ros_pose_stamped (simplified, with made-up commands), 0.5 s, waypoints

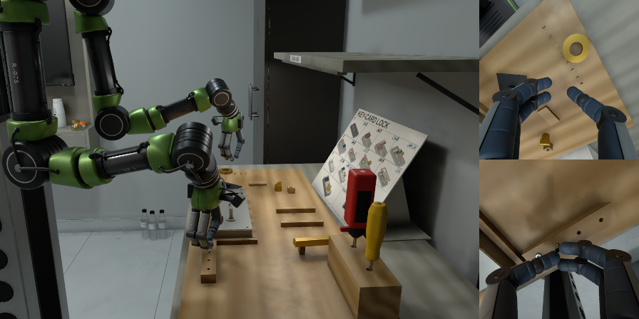R 410 -259 50, -5 -9 -99, -43 -90 10, 0, tips 0 -8 129, 12 9 132, -12 4 129. L 489 317 96, 0 1 -100, 66 75 0, 21, tips 0 20 145, 12 -19 146, -12 -19 146. Base. Camera 439 -1056 465, 5 96 -27, 100 -5 0
right_pose: {position: {x: 0.4102, y: -0.2590, z: 0.0496}, orientation: {x: 0.974, y: -0.219, z: -0.013, w: 0.049}}
right_gripper: {position: 0.0000}
right_thumb: {thumb_x: 0.0000, thumb_y: -0.0076, thumb_z: 0.1290}
right_index: {index_x: 0.0115, index_y: 0.0089, index_z: 0.1316}
right_middle: {middle_x: -0.0115, middle_y: 0.0044, middle_z: 0.1292}
left_pose: {position: {x: 0.4887, y: 0.3172, z: 0.0957}, orientation: {x: -0.350, y: -0.937, z: -0.003, w: 0.001}}
left_gripper: {position: 0.0214}
left_thumb: {thumb_x: 0.0000, thumb_y: 0.0199, thumb_z: 0.1455}
left_index: {index_x: 0.0115, index_y: -0.0187, index_z: 0.1463}
left_middle: {middle_x: -0.0115, middle_y: -0.0186, middle_z: 0.1463}
base: {forward: 0.0000, left: 0.0000, turn_left: 0.000}

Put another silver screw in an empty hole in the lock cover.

right_pose: {position: {x: 0.4101, y: -0.2590, z: 0.0530}, orientation: {x: 0.975, y: -0.219, z: -0.013, w: 0.048}}
right_gripper: {position: 0.0005}
right_thumb: {thumb_x: 0.0000, thumb_y: -0.0051, thumb_z: 0.1277}
right_index: {index_x: 0.0115, index_y: 0.0047, index_z: 0.1295}
right_middle: {middle_x: -0.0115, middle_y: 0.0040, middle_z: 0.1288}
left_pose: {position: {x: 0.4887, y: 0.3174, z: 0.0957}, orientation: {x: -0.350, y: -0.937, z: -0.003, w: 0.001}}
left_thumb: {thumb_x: 0.0000, thumb_y: 0.0202, thumb_z: 0.1456}
left_index: {index_x: 0.0115, index_y: -0.0186, index_z: 0.1467}
left_middle: {middle_x: -0.0115, middle_y: -0.0185, middle_z: 0.1467}
base: {forward: 0.0000, left: 0.0001, turn_left: 0.001}
